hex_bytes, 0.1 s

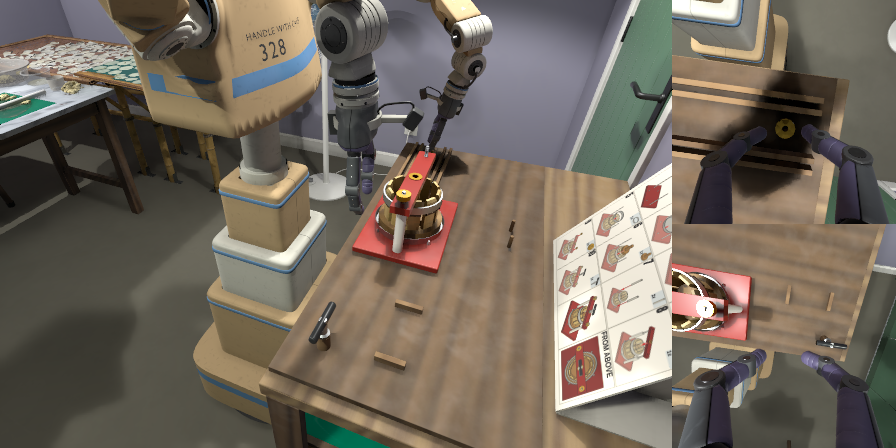R 42 340 515, 10 100 -2, -28 1 -96, 40, tips 0 -29 146, 0 28 146. L 275 518 1064, -26 97 6, 21 0 98, 40, tips 0 29 146, 0 -28 147. Base. Camera 1394, 0 61 79, 100 0 0

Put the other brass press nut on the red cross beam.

7C48818077FB7BB7C7AF38008008008008008007FD7F880A800800800AE9800800800800800800800800800
